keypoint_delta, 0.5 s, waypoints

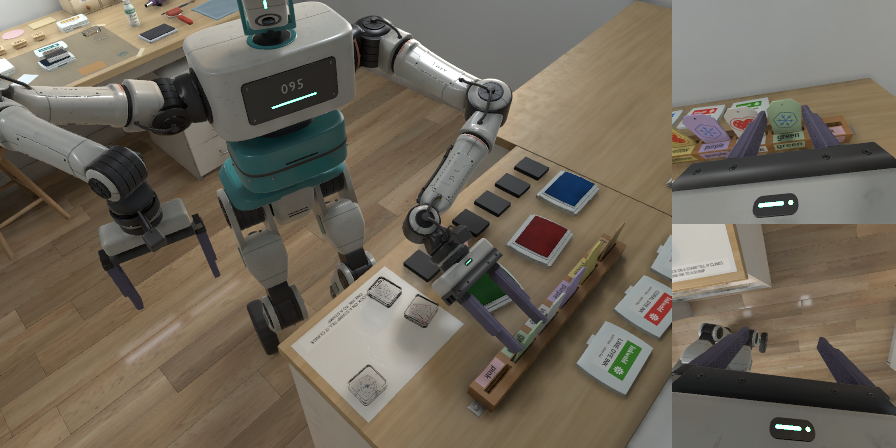R -334 668 504, 0 100 0, -89 0 -45, 128. L 272 754 433, 64 39 -67, -72 0 -69, 65. Base. Camera 834, -6 73 69, 100 8 0

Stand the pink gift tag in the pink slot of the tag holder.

R500500500 L472471544491530511491530512 B500500500
